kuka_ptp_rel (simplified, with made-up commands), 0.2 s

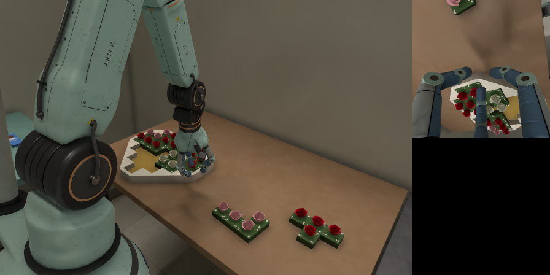R joints -9 14 137 -3 13 -111, 347 57 917, 15 3 -99, -52 85 -5, 35, tips 0 -26 146, 21 12 146, -22 13 146. Torso joints 289. Base. Camera -179 -437 1421, 67 57 -48, 66 -75 3

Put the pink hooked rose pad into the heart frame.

PTP_REL {A1 8.72, A2 -0.86, A3 2.11, A4 2.01, A5 -1.66, A6 -8.11}
GRIP(39.2)
